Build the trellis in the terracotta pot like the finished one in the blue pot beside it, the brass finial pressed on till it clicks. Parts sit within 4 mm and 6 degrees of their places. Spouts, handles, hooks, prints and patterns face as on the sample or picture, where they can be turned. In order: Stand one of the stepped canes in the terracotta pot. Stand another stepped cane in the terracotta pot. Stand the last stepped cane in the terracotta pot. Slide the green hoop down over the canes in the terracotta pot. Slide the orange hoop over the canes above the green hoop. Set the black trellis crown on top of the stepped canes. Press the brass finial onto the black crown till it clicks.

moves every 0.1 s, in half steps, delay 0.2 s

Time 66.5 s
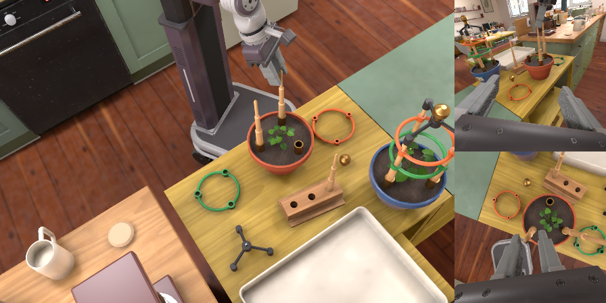C559 R505700415530594484454500411027e474584451 L547708498470518407412532535094e580631552

R490460499
R493448490500500500504
R502454475501500501500
R514468455
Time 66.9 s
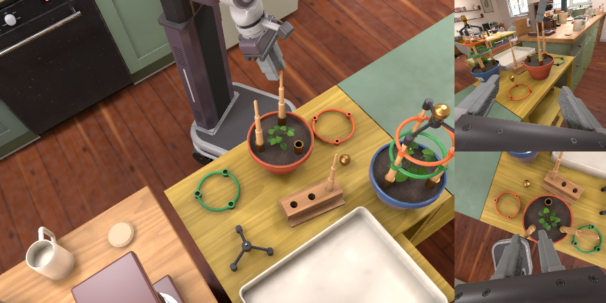C559 R504694415530594484454500411028e472579452 L547708498470518407412532535094e580631552

R526488436500502500500
R532506427500502500500
R533526426500502500500
R533542426
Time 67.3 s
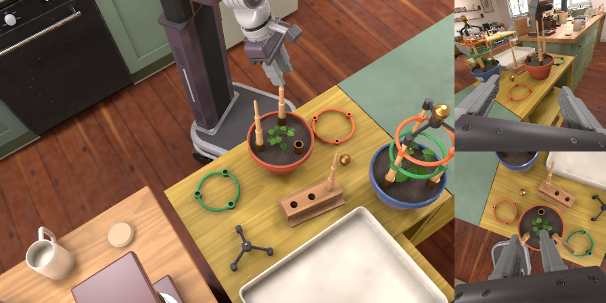C559 R508689404530594484453500412031e475574446 L547708498470518406412532535094e580631552

R533554426499504499500
R534560427
R530554435497502500500
R525546446497502500500
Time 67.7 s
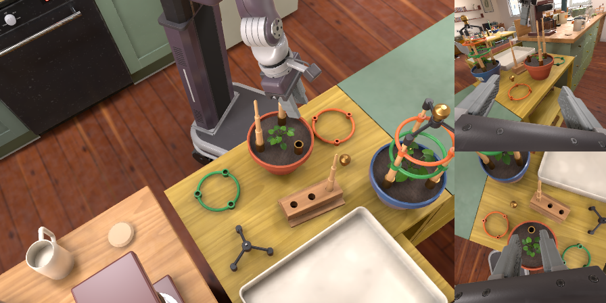C559 R515699388529594485451501413031e482584430 L547708498470518406412532535094e580631552

R516530463
R510516479
R504506490
hold
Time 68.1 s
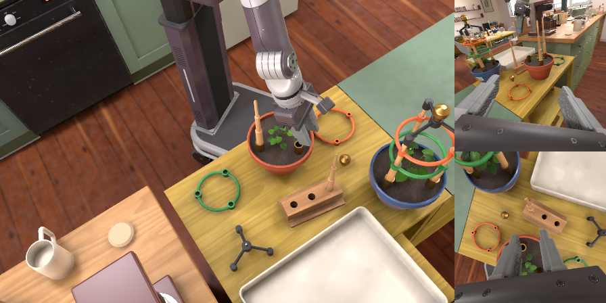C559 R520708377529594484451500413031e487595420 L547708498470518407412532535094e580631552

hold
hold
hold
hold
R500498503
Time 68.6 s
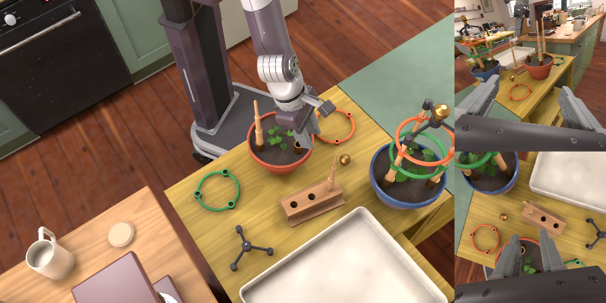C559 R520709376529594483451500413031e488596419 L547708498470518407412532535094e580631552

hold
R499498504
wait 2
R508506497
R517514491
R527522484
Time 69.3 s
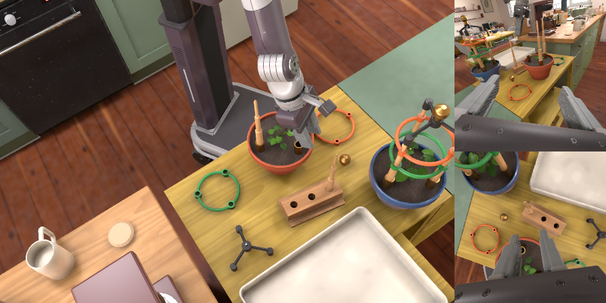C559 R520709376529594483451500413031e488596420 L547708498470518407412532535094e580631552

R532526481
R534528483
R531526485
R525522488
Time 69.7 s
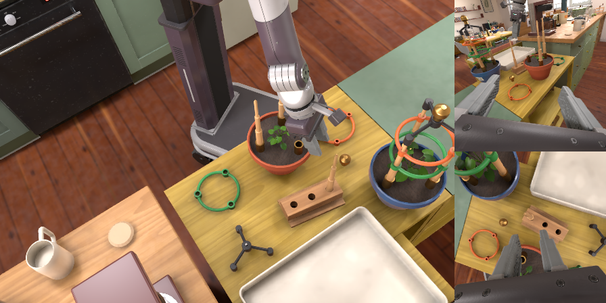C559 R526714373529594483451500413031e492602417 L547708498470518407412532535094e580631552

R521518490
R515514493
R508508494
hold
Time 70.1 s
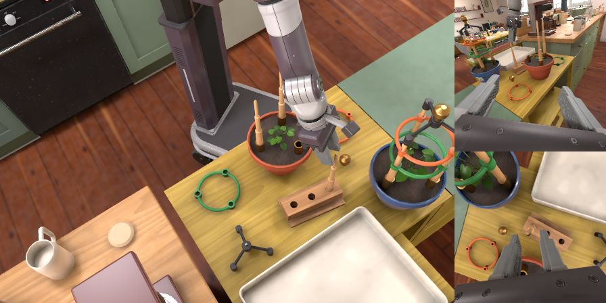C559 R532719369529594483451500413031e496609414 L547708498470518407412532535094e580631552

hold
R500496503500500500469
hold
R499498501
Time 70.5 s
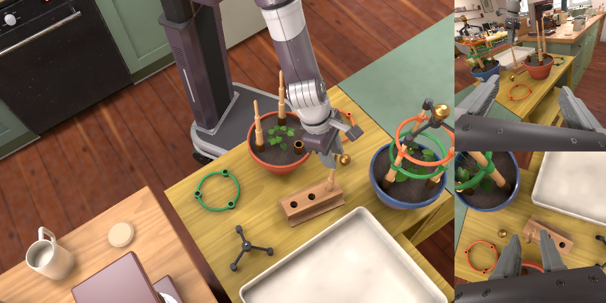C559 R534721368529594483451500413031e497611414 L547708498470518407412532535094e580631552

hold
hold
hold
R499488501
R499476501
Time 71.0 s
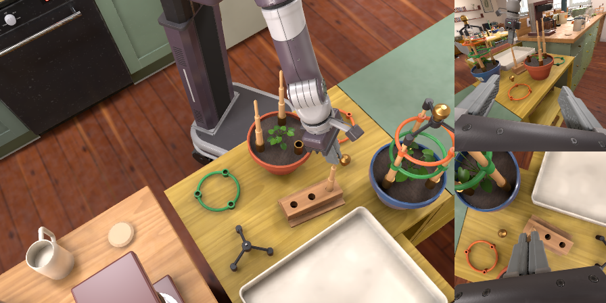C559 R534721368529594483451500413006e497611414 L547708498470518407412532535094e580631552

R497460503
R496448504
R492438506
R485434510
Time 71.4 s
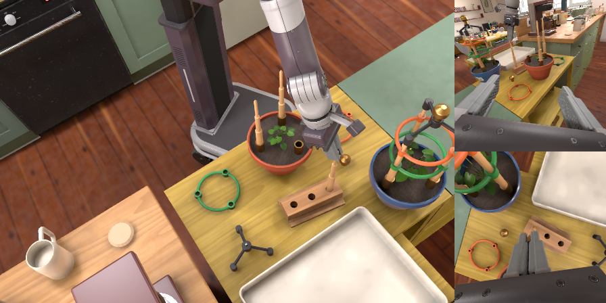C559 R534714368529594483450500413006e496607415 L547708498470518407412532535094e580631552

R472428515500502500500
R458426523
R450430535
R447440543
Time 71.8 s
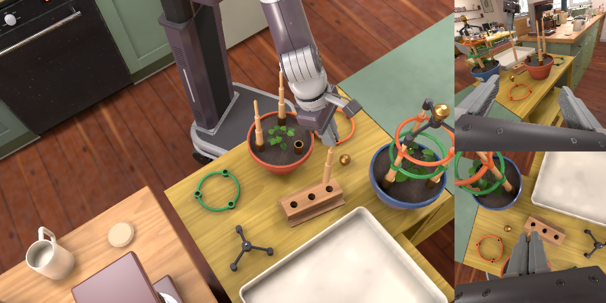C559 R529700370529594482450499414006e492595420 L547708498469518407412532535094e580631552

R451454556501502501500
R457470564
R464486566
R474496561
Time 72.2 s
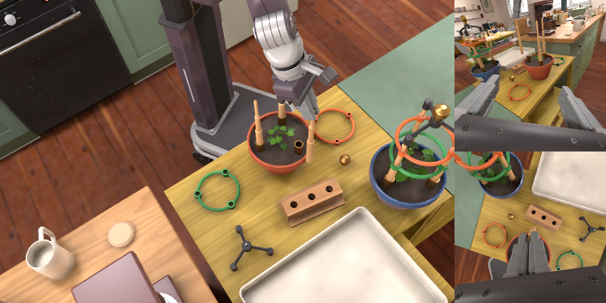C559 R519688381529594482449499414006e484582429 L547708498469518407412532535094e580631552

R482502547
R489504531501502499500
R493504516
R497500506500500500500
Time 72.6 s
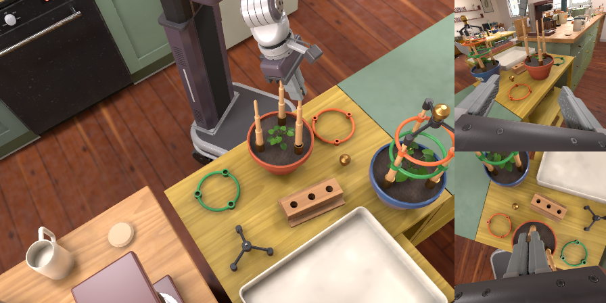C559 R514687392529594482449500414006e480576437 L547708498469518407412532535094e580631552

hold
hold
hold
R500500497
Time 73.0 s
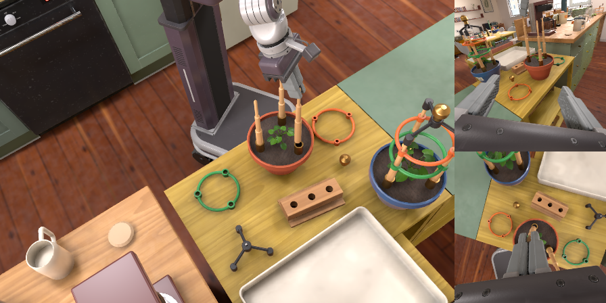C559 R514688393529594482448500414006e480576438 L547708498470518407412532535094e580631552

R501502493
R501502493
R501504496
R500506500
R499508501
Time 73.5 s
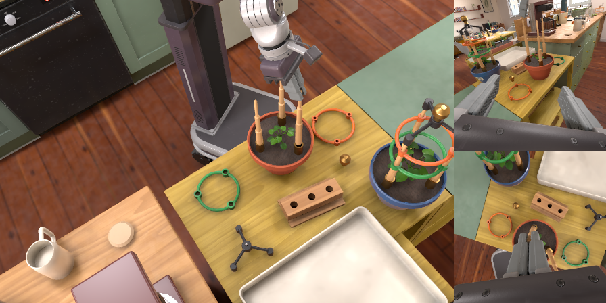C559 R514688392529594483448500414006e481577436 L547708498470518407412532535094e580631552

R499508501
R497510503
R499510501
R499508501
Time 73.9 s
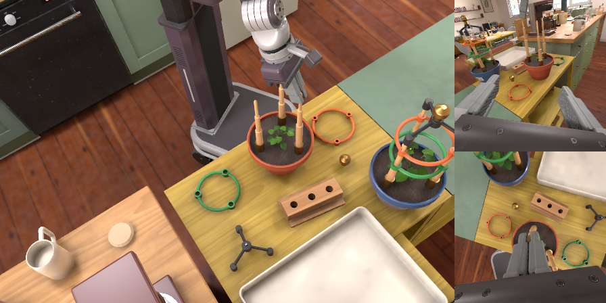C559 R515690391529594482448500414006e481578435 L547708498470518407412532535094e580631552

R499508501e505504489 Le499500501
R499508501
R499510501
R499510501
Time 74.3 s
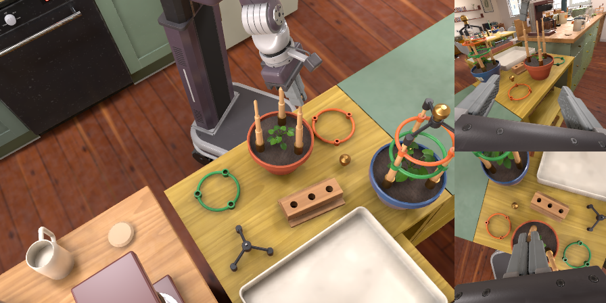C559 R515693391529594483448500414006e482579434 L547708498470518407412532535094e580631552

R497508503
R497508503
R499508501
R499510501
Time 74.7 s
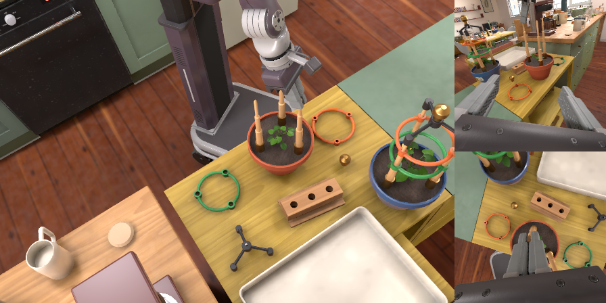C559 R515695391529594483448500414006e483581433 L547708498470518407412532535094e580631552

R499510501
R499508501
R499508501
R499508501
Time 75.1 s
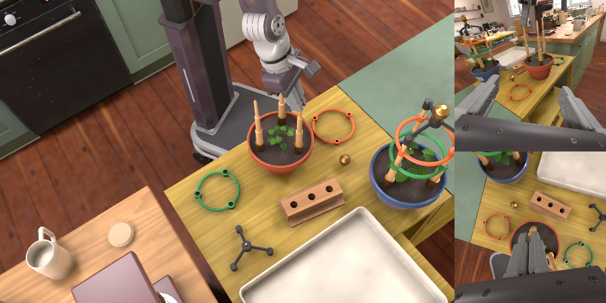C559 R515698391529594483448500414006e483583432 L547708498470518407412532535094e580631552

hold
R497502503
hold
hold
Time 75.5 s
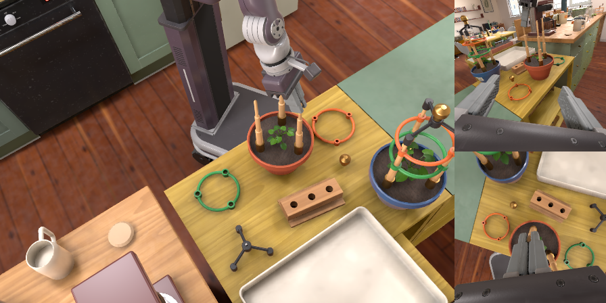C559 R515699391529594482448500414006e483584431 L547708498470518407412532535094e580631552

R499498501500500500500
hold
hold
hold
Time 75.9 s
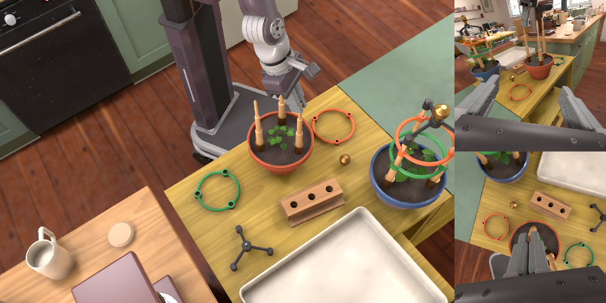C559 R515699391529594482448500414006e483584432 L547708498470518407412532535094e580631552

R499498501500500500521
hold
hold
hold
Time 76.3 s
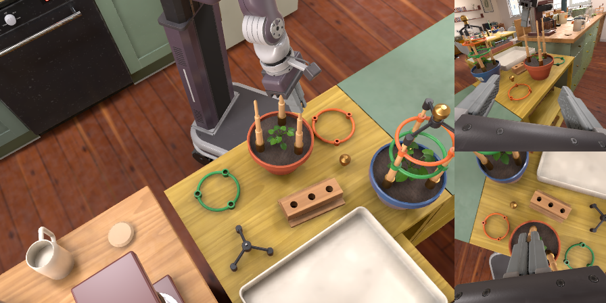C559 R515699391529594482448500414020e483584432 L547708498470518407412532535094e580631552

hold
hold
hold
hold
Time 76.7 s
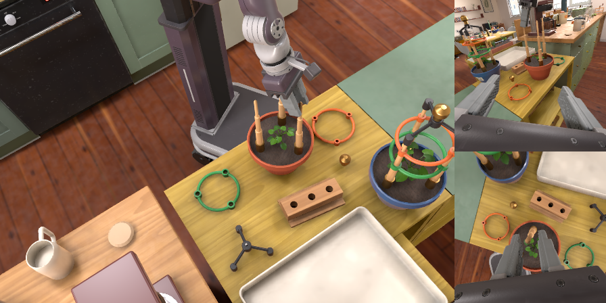C559 R515699391529594482448500414027e483584432 L547708498470518407412532535094e580631552

hold
hold
R494490503
R489478506500500500515
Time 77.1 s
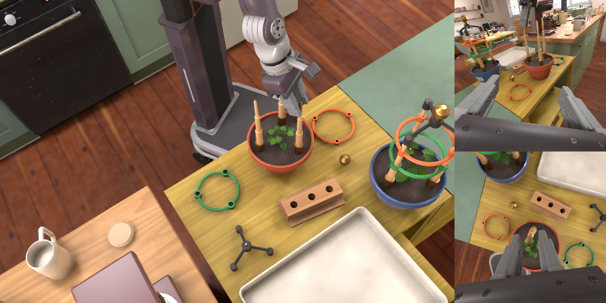C559 R515699391529594482448500414027e483584432 L547708498470518407412532535094e580631552

R478462512
R462452516
R439452519500500497500
R421458521499500496500
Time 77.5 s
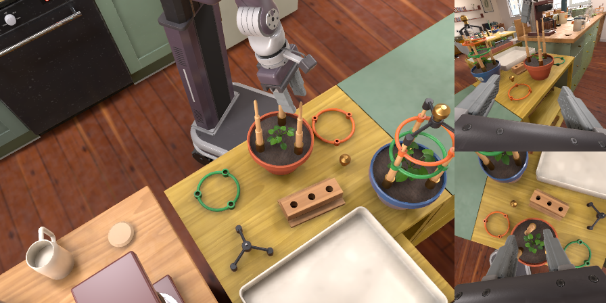C559 R512693393529594482448500414042e481580434 L547708498469518407412532535094e580631552

R413474521
R413492518499500499500
R420516511497500497500
R429536507499500496500
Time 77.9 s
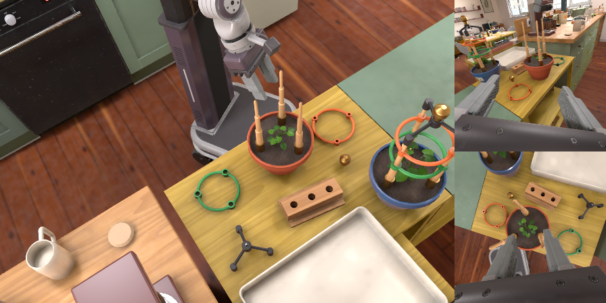C559 R495686397531593481448500414042e470573442 L547708498469518407412532535094e580631552

R441558501499500496500
R449578495497502497500
R456590494496502499500
R460598492496500499500
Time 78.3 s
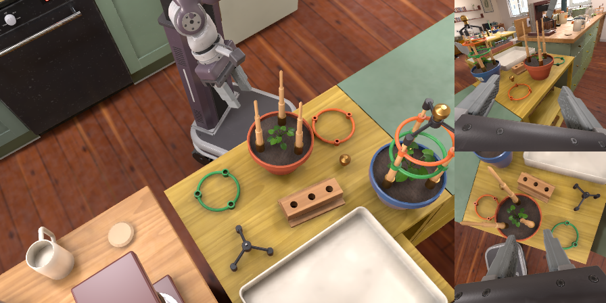C559 R481696398535592480448501414042e461579441 L547708498470518407412532535094e580631552

R462602491497500497500
R460602489496502496500
R460602489
R462602491496502499500
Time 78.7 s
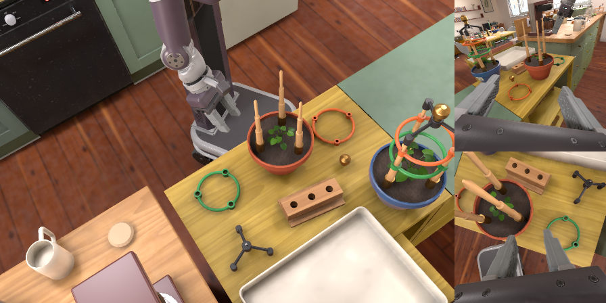C559 R473717396537590479448501414042e455598432 L547708498470518407412532535094e580631552

R462600491496500496500
R462600491
R466592492496502499500
R472576495496502499500
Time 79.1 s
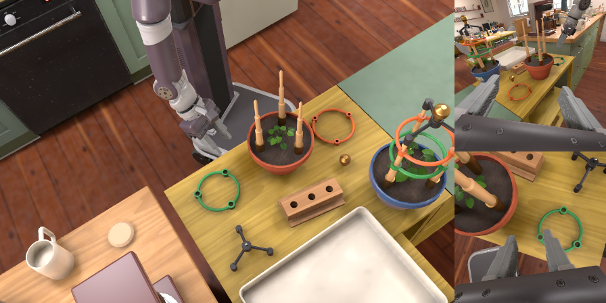C559 R465740393540588477448501414042e447620425 L547708498470518407412532535094e580631552

R480552497
R487532499
hold
R497502503
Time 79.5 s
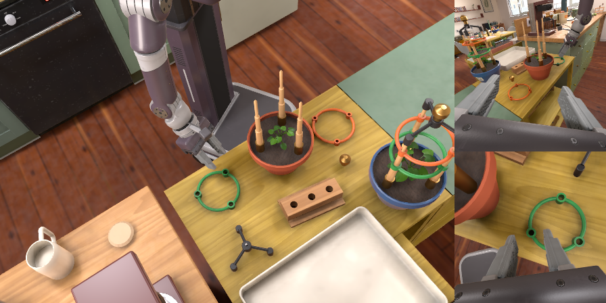C559 R460755392542588475448501414042e442637423 L547708498470518407412532535094e580631552

hold
hold
R507512498
R513528496499500499500
R518542495
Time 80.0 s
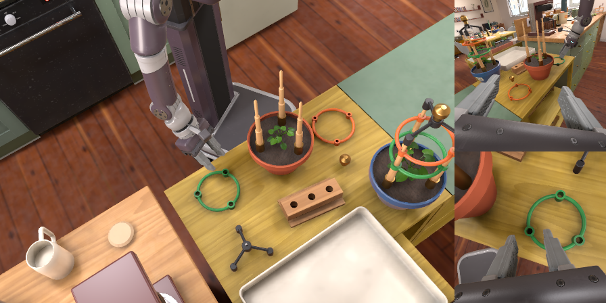C559 R459756392541588475448500415042e441639423 L547708498470518407412532535094e580631552

R520548494
R520544494
R517536494500500500500
R511524494
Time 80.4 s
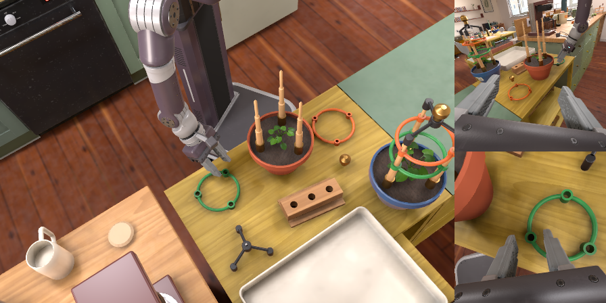C559 R463765390542587475448500415042e444648421 L547708498470518407412532535094e580631552

R504512499
R501504501
hold
hold
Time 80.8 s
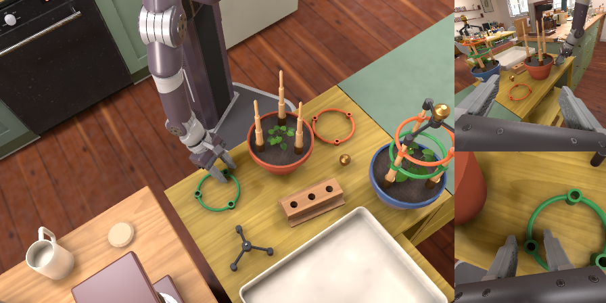C559 R465771389542587475448500415042e446654421 L547708498470518407412532535094e580631552

hold
R499498501500500500460
R499498501500500500460
R499498501500500500460
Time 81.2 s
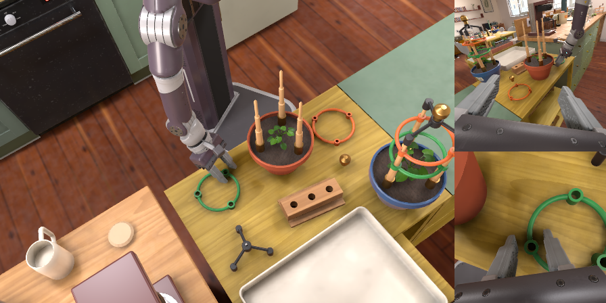C559 R466771389542587475448500415042e446654421 L547708498470518407412532535094e580631552

hold
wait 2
R500488503
R500474503
R501454501
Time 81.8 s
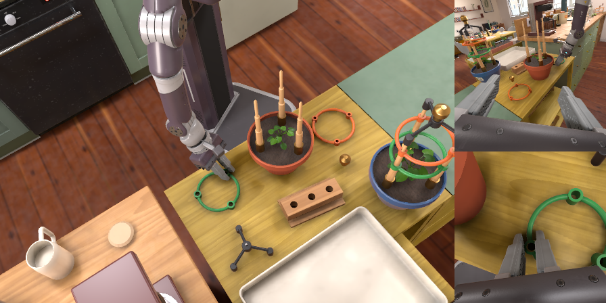C559 R465771389541587475448500415020e446654421 L547708498470518407412532535094e580631552

R503436503500498500500
R507418507500496500500
R511406508
R513398510501494499500
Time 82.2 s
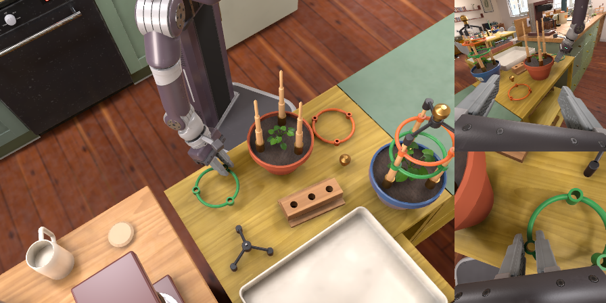C559 R466762389541588475448500414020e446645421 L547708498470518407412532535094e580631552

R514394511501492499500
R514392511500492497500
R514390511500494497500
R514392511501494499500
